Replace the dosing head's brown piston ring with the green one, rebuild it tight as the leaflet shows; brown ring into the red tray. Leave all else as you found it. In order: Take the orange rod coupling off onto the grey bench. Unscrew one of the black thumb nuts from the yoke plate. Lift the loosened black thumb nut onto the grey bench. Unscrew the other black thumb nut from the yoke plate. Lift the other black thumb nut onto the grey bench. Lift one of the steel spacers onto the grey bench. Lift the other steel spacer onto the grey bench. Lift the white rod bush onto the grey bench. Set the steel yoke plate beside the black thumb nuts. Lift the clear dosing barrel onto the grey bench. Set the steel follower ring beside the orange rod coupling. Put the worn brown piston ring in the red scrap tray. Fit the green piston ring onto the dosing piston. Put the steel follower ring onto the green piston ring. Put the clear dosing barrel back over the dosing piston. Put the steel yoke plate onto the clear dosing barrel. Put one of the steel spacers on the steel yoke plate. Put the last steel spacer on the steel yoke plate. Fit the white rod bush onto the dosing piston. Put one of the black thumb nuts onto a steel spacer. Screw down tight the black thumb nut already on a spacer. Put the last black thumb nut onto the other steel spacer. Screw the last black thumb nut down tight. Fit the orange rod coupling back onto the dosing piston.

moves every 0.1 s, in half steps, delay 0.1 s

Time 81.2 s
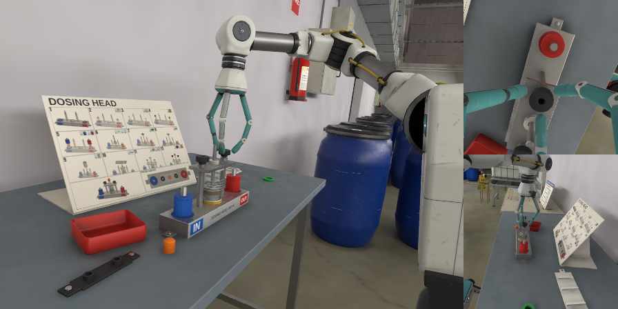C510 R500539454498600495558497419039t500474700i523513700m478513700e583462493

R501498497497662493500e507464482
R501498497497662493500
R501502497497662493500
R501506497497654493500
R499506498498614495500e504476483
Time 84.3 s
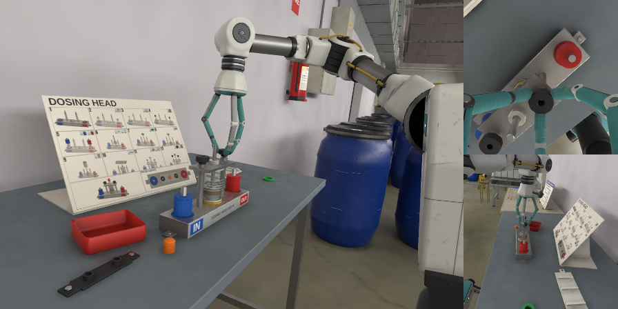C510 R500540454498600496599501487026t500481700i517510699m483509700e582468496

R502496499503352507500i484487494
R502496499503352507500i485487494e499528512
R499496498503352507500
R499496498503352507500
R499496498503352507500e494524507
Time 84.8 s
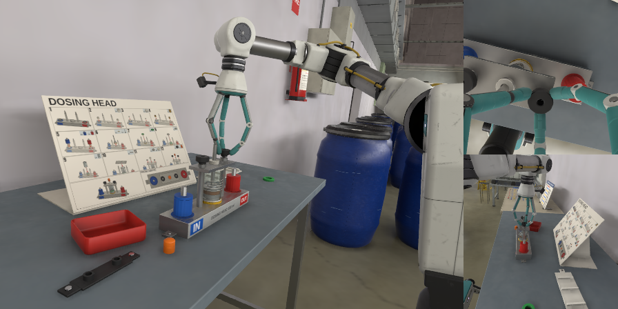C510 R501540454498600496563505578026t500481700i517509699m483509699e581473498

R499496498503352507500m519493493
R499496498503352507500
R499496498503352507500e500524509
R499496498503354507500
R499496498503354507500
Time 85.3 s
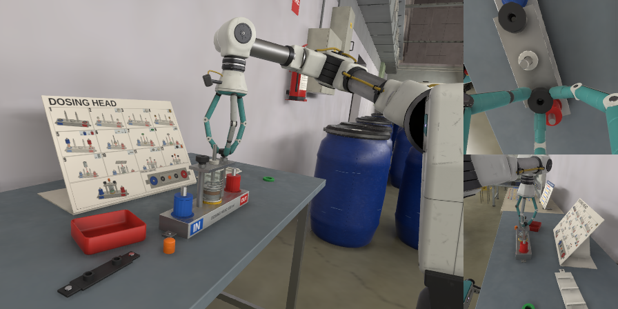C510 R501540454498600496467503594026t500480700i517509699m484509699e580478499

R499496498503352507500e499522507
R498496496502360505500
R498496496502398504500
R498496496501442502500t500516495m516492494
R500496496501476502500
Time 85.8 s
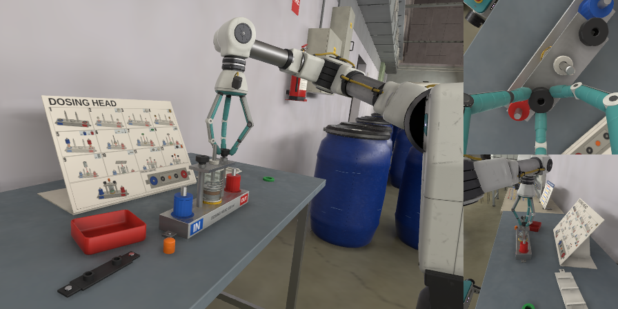C510 R501540454498600495405500533026t500481699i518508699m485509698e579482500

hold
Ri482490493
hold
Rt500508498i491494497m508495497
R498494496500504500500t500499500i500499500m501500500
R498492496499530498500i501500500m500501500
R501490497498576496500t500499500i502501500m499501500
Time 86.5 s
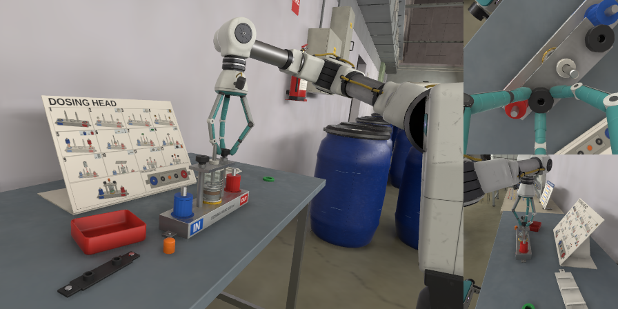C510 R500540454497600495404499527027t500480700i518509700m483509699e578482500

R501490497498618495500t500499500i502501500m499501500e507482497
R501492497498646495500t500498500i502502500m498501500e512476497
R501496497497656493500t500496500i503502500m496502500e512476497
R501498497497658493500i502502499
R501498497497658493500i501502500
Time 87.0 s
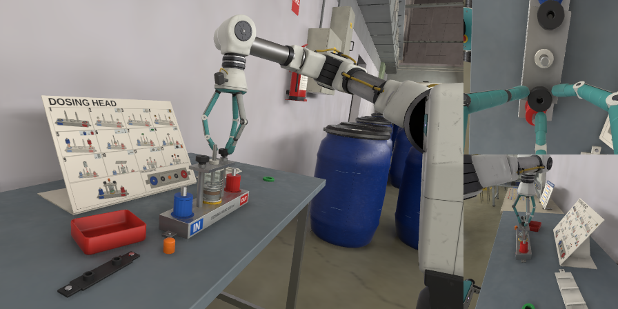C510 R500539454498600496447502585035t500476700i522511700m481512699e579478499

R501498497497658493500e508476494
R500498496497658493500
R500498496498660495500
R500498496497660493500
R501498497498660495500e511478495
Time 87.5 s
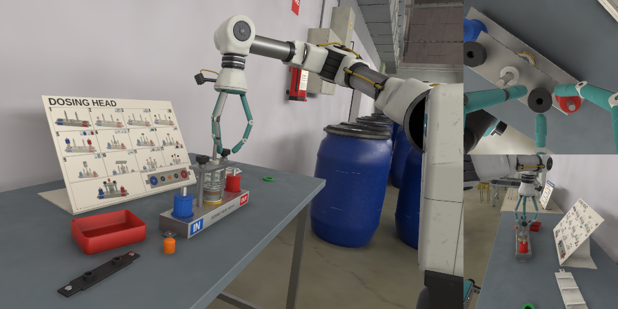C510 R500539454498600496550505586039t500474700i523513700m478513699e580473498

R501498497495658493500
R501496497497658493500e512472493
R501498497497658493500
R501498497497660493500e510466487
R501498497497660493500
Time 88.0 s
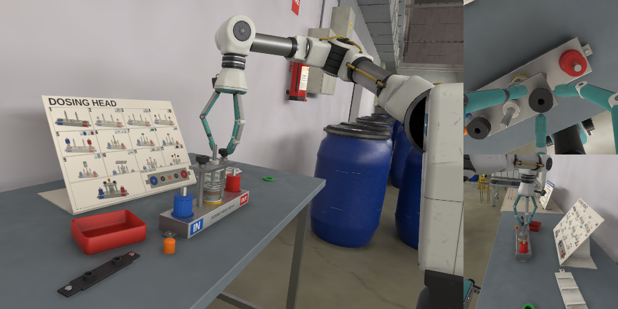C510 R500539454498600495599501484039t500474700i523513700m478513699e582467496

R501496497498660495500
R501496497497658493500
R501498497497658493500e509468485
R500498496497658493500
R501498497497660493500
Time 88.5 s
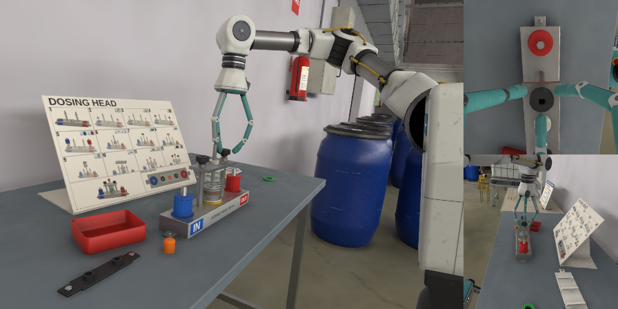C510 R500539454498600495530496405039t500474700i523513700m478513699e584460492

R500500496497660493500e508462479
R501504497497660493500
R501504497498632495500
R501502497498586496500
hold
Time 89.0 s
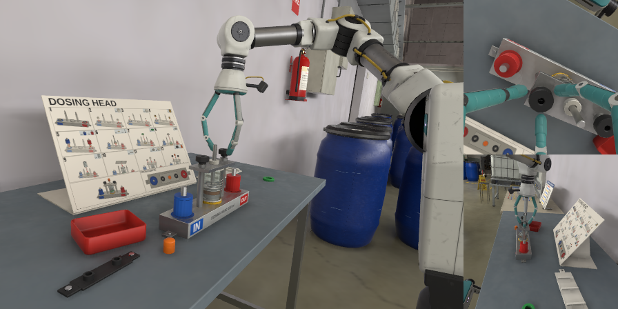C510 R500539454498600496439495421039t500474700i523513700m478513699e584453488

hold
hold
hold
Rt500504500i497498500m501499501
R501498497501498502500t500506500i495497500m503498501
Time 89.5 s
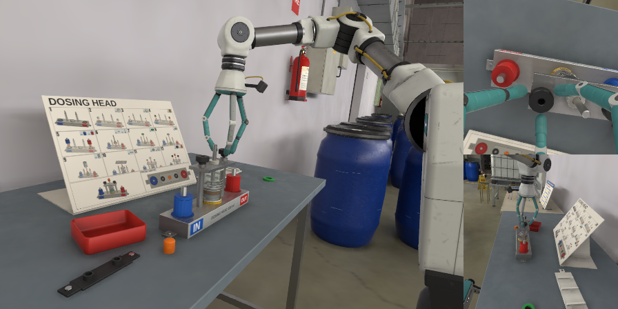C510 R500540454498600495426495433039t500474700i523513700m478513699e584452488

Rt500506500i495497500m504498501
R501498497500496500500t500506500i495497500m505497500
R501498497500494500500t500501500i499500500m505497500
R501498497500486500500m506497499
R501498497501452502500t500506498i493496498m506497498
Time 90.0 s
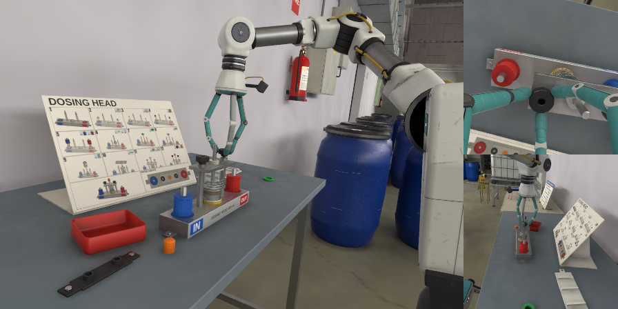C510 R500540454498600495428495431029t500479700i519511700m483510700e585453488

R501498497502414504500t500512496i486492495m511494495
R500498496502382505500t500512496i485490495m513493495
R500496496503368507500i487490495e496536521
R500496496505362507500i488489495m514494495
R501496497505360507500
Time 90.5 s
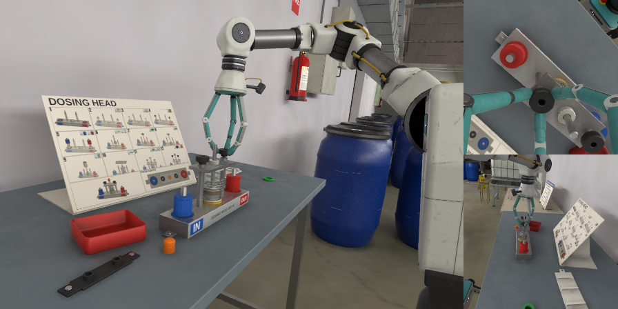C510 R500540454498600495483495402026t500482699i517512700m483509700e584458491

R501496497505360507500e495534518
R501496497503360507500
R501496497503362507500
R501496497503360507500e496530515
R501496497505360507500
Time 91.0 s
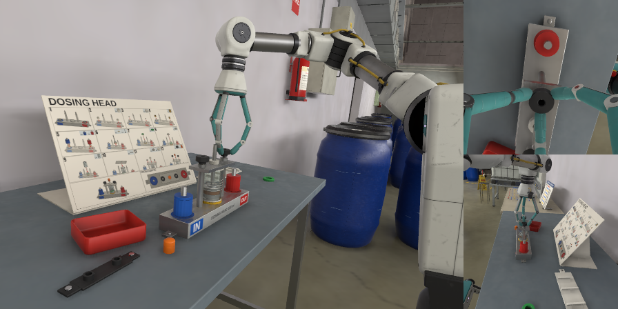C510 R500540454498600495571498430026t500481699i517511699m483509700e583464494

R501496497505360507500i489488496m515495495
R502496499503360507500t500511497m516494495
R502496499502360505500t500512497i488487495m517494494e497530512
R502496499503360507500i486487495m518493494
R500496500503362507500t500514495i485487494m520493493
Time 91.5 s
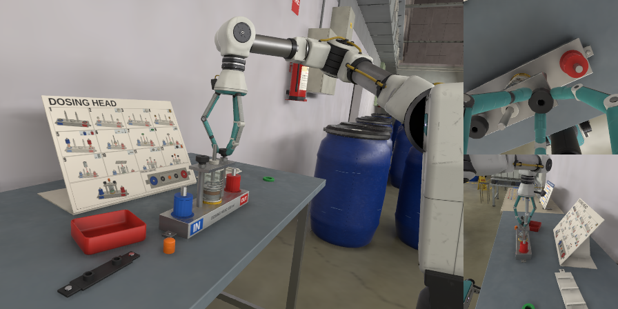C510 R500540454498600495596503528026t500481700i517510699m483509700e581470497

R500496500503362507500t500515495i484487494m520492493e495526509
R500496500503360507500
R500496500503360507500
R499496498503360507500e494524507
R499496498503360507500
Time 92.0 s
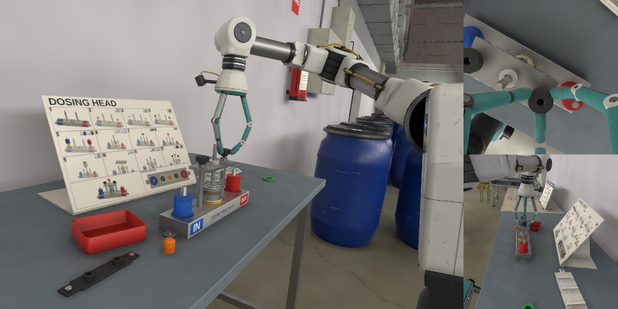C510 R501540454498600495541505591026t500481700i517510699m483509699e581474498

R499496498503360507500
R499496498503360507500e498518505
R499496498503360507500
R499494498505360507500
R498492496504368505500
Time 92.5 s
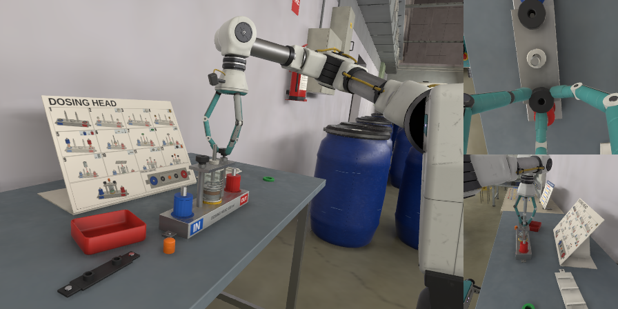C510 R501539454498600495448503585026t500481699i518509700m485510699e580478499

R498494496503404503500
R500496496501446502500i481488493m516490494
hold
hold
R501498497500498500500i480489493m515489494
